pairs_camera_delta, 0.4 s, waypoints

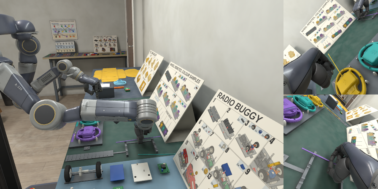R -10 196 813, 0 91 42, -9 -42 90, 0, tips 17 39 105, 19 51 107, 6 43 65, -10 40 58, -21 40 52. L -250 11 1080, 27 89 38, -96 22 19, 0, tips 21 -44 80, 17 -48 125, 6 -43 75, -10 -40 66, -22 -39 60. Base. Camera 473, -2 -94 -34

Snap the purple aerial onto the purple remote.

R: position x=-26 y=-37 z=+18 rotation rx=+0.0 ry=+0.5 rz=+0.2 thumb thumb_x=+1 thumb_y=+8 thumb_z=-4 index index_x=+2 index_y=-8 index_z=-5 middle middle_x=+0 middle_y=+1 middle_z=-2 ring ring_x=-1 ring_y=+2 ring_z=-2 little little_x=+0 little_y=+2 little_z=-1 | L: position x=+11 y=+28 z=-78 rotation rx=-0.3 ry=+4.1 rz=+9.3 thumb thumb_x=+0 thumb_y=+1 thumb_z=+0 index index_x=+0 index_y=-1 index_z=+1 middle middle_x=+0 middle_y=+0 middle_z=+0 ring ring_x=+0 ring_y=+0 ring_z=+0 little little_x=+0 little_y=+0 little_z=+0 | base forward=+0 left=+0 turn_left=+0.0
